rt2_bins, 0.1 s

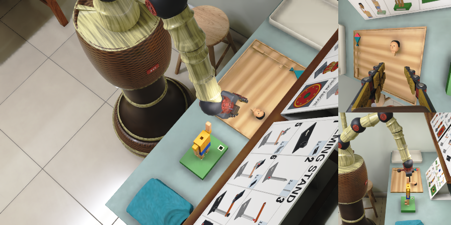R 558 161 149, -6 49 -87, 31 -82 -49, 48. Base. Camera 1010 -303 1541, -39 16 -91, 59 80 -12

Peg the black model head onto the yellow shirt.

0 139 139 119 125 136 125 162 128 128 128
